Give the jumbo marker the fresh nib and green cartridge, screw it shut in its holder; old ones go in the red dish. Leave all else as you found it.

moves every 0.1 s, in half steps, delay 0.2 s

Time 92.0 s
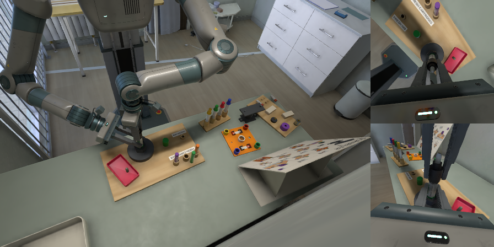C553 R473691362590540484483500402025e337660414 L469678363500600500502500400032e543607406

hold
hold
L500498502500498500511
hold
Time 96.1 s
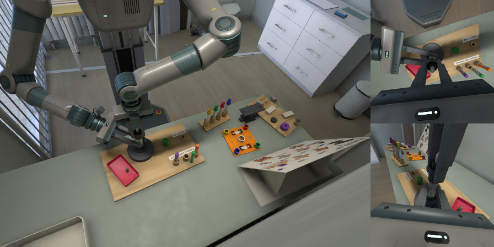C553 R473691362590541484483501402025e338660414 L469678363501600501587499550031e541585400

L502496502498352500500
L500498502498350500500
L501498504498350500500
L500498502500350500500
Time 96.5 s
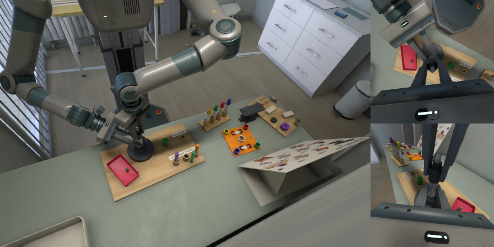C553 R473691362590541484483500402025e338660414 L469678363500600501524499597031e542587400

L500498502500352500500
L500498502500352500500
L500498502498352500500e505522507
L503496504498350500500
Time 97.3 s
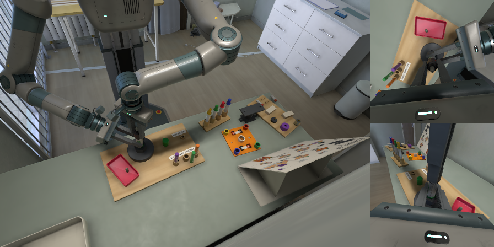C553 R473691362590541484483500402025e338660414 L469678363499600500403499525031e543595403

L500496502500352500500
L500496502500350500500
L502496502500350500500
L500498502500350500500
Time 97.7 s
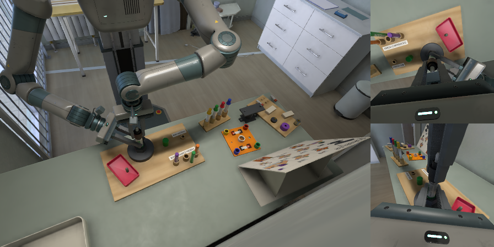C553 R473691362590540484483500402025e338660414 L469678363499600500415500447031e543599404

L502498502500352498500
L501494504500376498500
L501490504500420498500
L501488504
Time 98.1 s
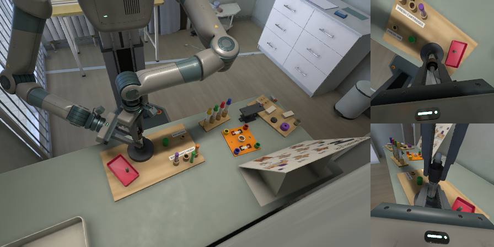C553 R473691362590540484483501402025e338660414 L469677363500600500482500402031e543604405

hold
hold
hold
hold
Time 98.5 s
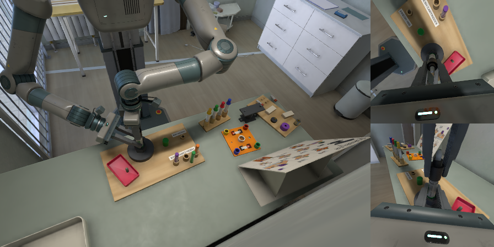C553 R473691362590541484483500402025e338660414 L469676363501600500507500400031e542605405

L502490502
L503480504
L505464505
R501498504498500500517 L511454509
L531452520e536470509
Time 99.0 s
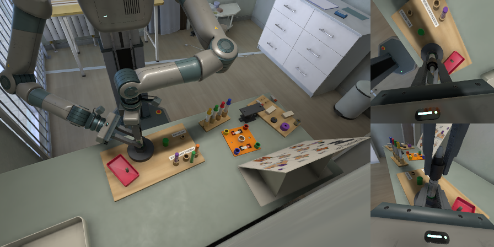C553 R473691362590541484483500402025e338660414 L470673363501600500507500400031e543604405

R501496504 L553460531e560472524
R500492502499500496500 L581472550
R500484502499500494500 L601484561
R498472502498500486500 L616490567
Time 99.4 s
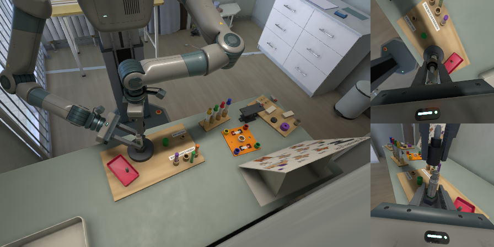C553 R473691362590540484483500402042e337660414 L478667368500600499507499400031e551599408

R498458502495500480500 L620492571
R495450505495500474500 L620494571
R493444505494500471500 L618494571500500500500
R492444503494500471500 L616494569e594484598
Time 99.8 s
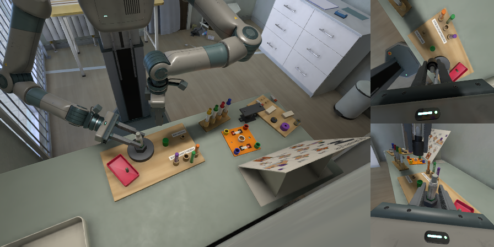C553 R473686363593532484483500402042e334658413 L495666377500600499507499400031e568598421

R492446499494502473500e481484494 L608494566e586482597
R494458499495502478500e496504517 L588494555e565482580
R496468501498502484500e504518530 L564496540
R496478503499500490500e510520527 L537496523
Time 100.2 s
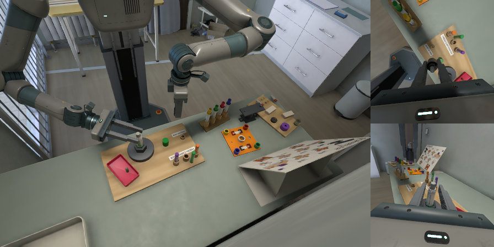C553 R471678363597517482482499402042e330654411 L512665388500600499507499400031e582596436

R498488502499500494500e508514517
hold
hold
hold
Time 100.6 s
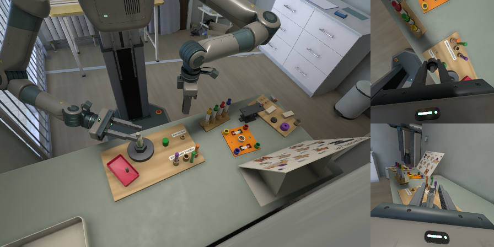C553 R471675363598512482482500402042e331656415 L517665390500600499507499400031e586595441

R500498502500500500469
hold
hold
hold
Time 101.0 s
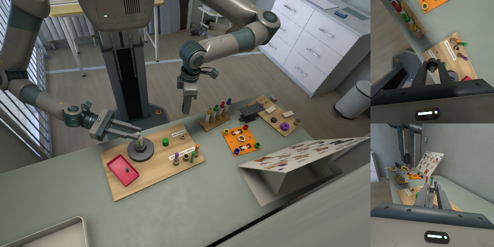C553 R471675363598512482482500402015e331657415 L517665390500600499507499400031e586595441

hold
R500498502500500500496
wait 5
R498498502
L498500502
hold
R498498502
hold
hold
R500486502
R500472502
R500450502
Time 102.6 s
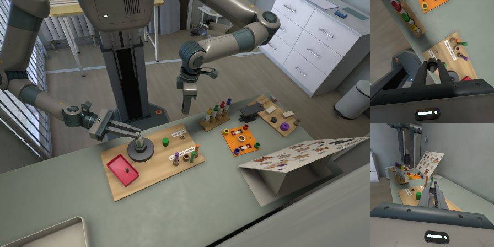C553 R471675363598512482482500402015e330656415 L517665390500600499507499400031e585595441

R498436502e470442429
R498420502e477454447
R501414504e492484483
R502412500502498502500
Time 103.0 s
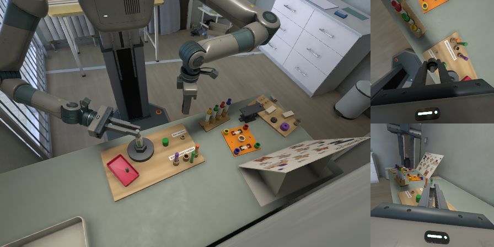C553 R471668362598512482482500402015e326648405 L517665390500600499507499400031e585595441

R501418492505500509500
R499430474511500519500
R496448458518502528500
R494466442523504535500
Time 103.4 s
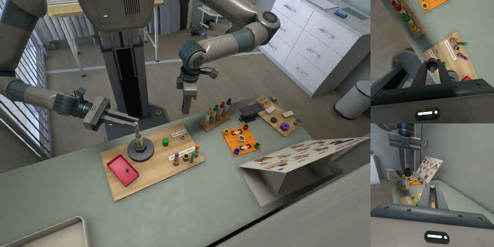C553 R471655362597515483483501401015e328650406 L517665390500600499507499400031e585595441

R491482433526504541500
R490494429526506543500
R490504425526506543500
R490508425524506545500
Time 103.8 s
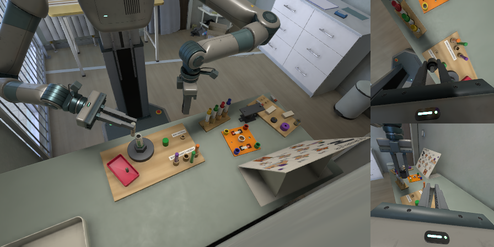C553 R470649351591538485480511403015e334648395 L517665390500600499507499400031e585595441

R490510425524508545500
R489516431524508545500e555436402
R486530441524510545500
R486546455522510545500
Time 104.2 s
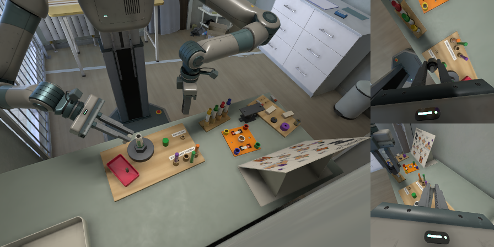C553 R469651340580558489474518405015e343640379 L517665390500600499507499400031e585595441

R486564474520512546500
R488576485520512546500
R487584492518514546500
R487586492518514546500
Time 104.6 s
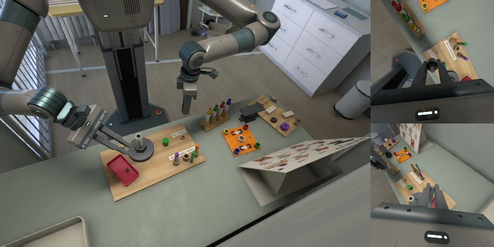C553 R467659333563577493463522410015e352634369 L517665390500600499507499400031e585595441

R487586492517514548500
R487586492517516548500
R485584494515516548500
R485584494515516548500
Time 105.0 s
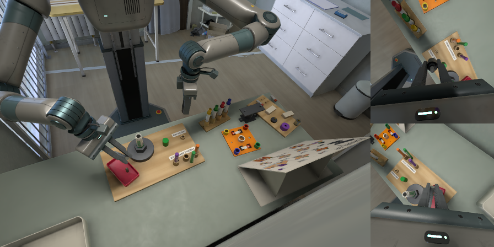C553 R465675331538593499450520416015e363633365 L517665390500600499507499400031e585595441

R485582494512516547500
R485580494510516547500
R485576494508516545500
R487566494508514541500
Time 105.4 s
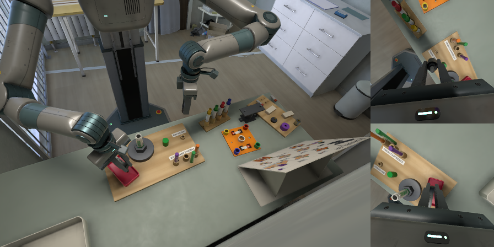C553 R462689330512599505438511422015e377632362 L517665390500600499507499400031e585595441

R489548495504510532500
R492530497503506520500
hold
hold
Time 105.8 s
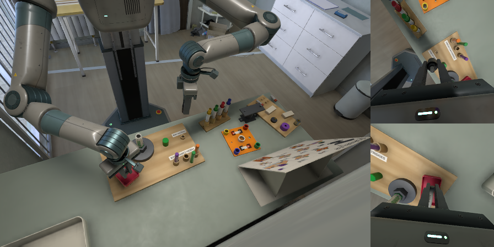C553 R461698329494599508432502426015e389632361 L517665390500600499507499400031e585595441

R498500502
hold
hold
hold
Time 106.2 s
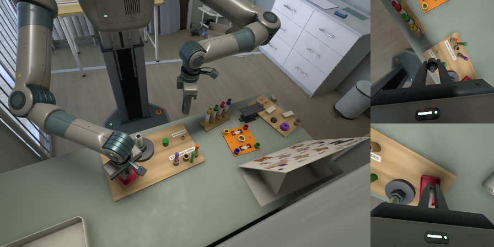C553 R460699329492599508432500427015e389632361 L517665390500600499507499400031e585595441

R500502502
R500510500
R498522500500502502500
R498532498
R498538498
R498538498498500500500
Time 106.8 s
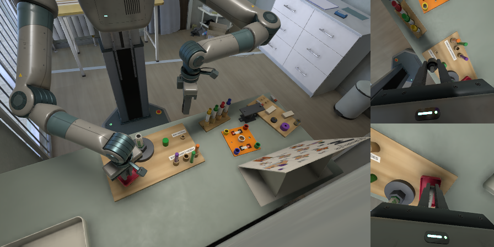C553 R460701328491599509431500427015e391632361 L517665390500600499507499400031e585595441

R500532500
R498522502498500500510
R500512502500500500509
hold
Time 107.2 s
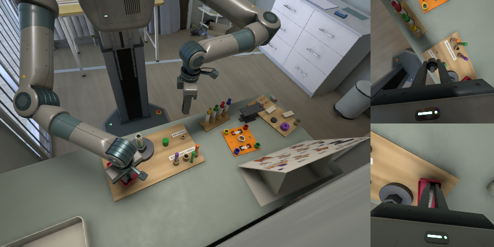C553 R460708328491599508431500427015e392634363 L517665390500600499507499400031e585595441

hold
hold
hold
hold
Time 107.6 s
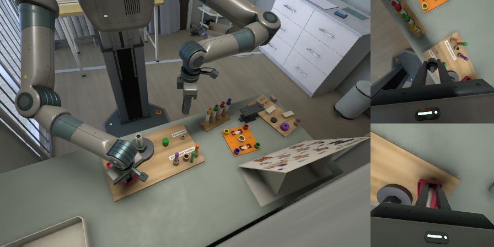C553 R461709328491599508431500427024e392634363 L517665390500600499507499400031e585595441

R498484502
R500470502500500498504
R509448505501494496500
R521434509503488492500
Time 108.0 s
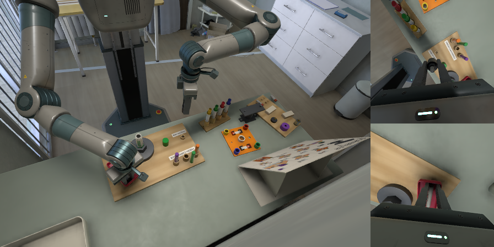C553 R461707328491599508431500427024e392634362 L517665390500600499507499400031e585595441

R541430517504476485500e511484488
R558434523505468479500
R570442527507460475500
R576446528506458473500
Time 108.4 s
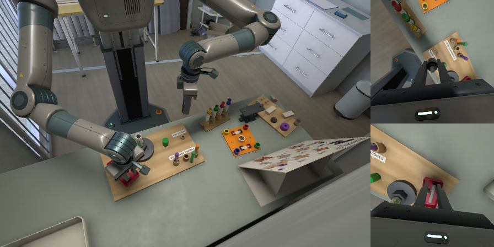C553 R466697330497599510439506421028e391631361 L517665390500600499507499400031e585595441

R581448530504456473500
R581450530502458471500
R583458529502458471500
R583468531500458470500
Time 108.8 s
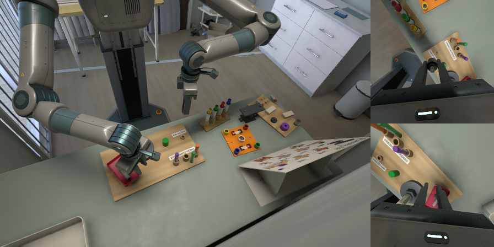C553 R480688335510599513464516408028e395629360 L517665390500600499507499400031e585595441

R587480533500458470500
R589488534498458468500
R591492534496460468500e542514514
R591492534494460469500
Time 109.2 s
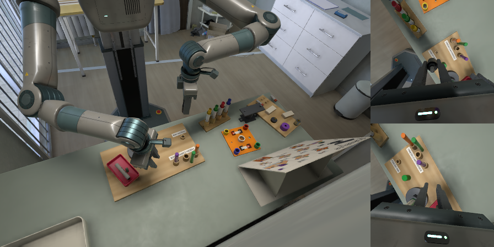C553 R495685340523596517490520402028e400629360 L517665390500600499507499400031e585595441

R589490534492460469500
R589488534492460469500
R589486532490462467500
R589484532490462467500
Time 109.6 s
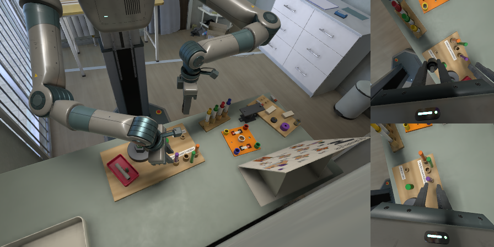C553 R508684344533592519512516402028e406631362 L517665390500600499507499400031e585595441

R585482531488464467500
R579482530488466469500
R562486524489474475500
R545488518492482483500
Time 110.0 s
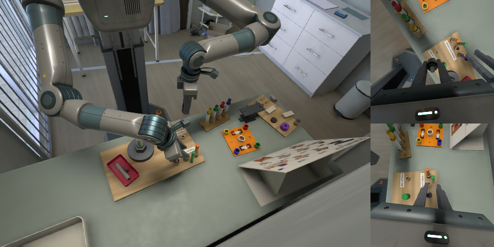C553 R522682349545587522534506406028e412631364 L517665390500600499507499400031e585595441

R526492511
hold
R502496502500498498500
hold
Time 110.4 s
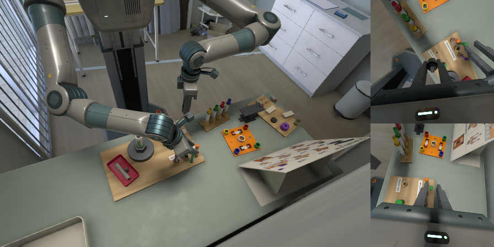C553 R528680351549584523542500409028e415632365 L517665390500600499507499400031e585595441

hold
hold
R498504502
R499512504
R499524504
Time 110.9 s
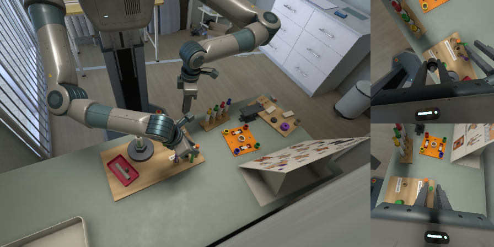C553 R528680351549584523542500409028e415632365 L517665390500600499507499400031e585595441

R501534504
R501538504
R499540504
R498532502
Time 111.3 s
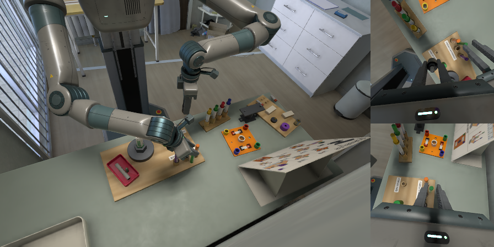C553 R528685352549584523542500409028e416633367 L517665390500600499507499400031e585595441

R496524503
hold
hold
hold
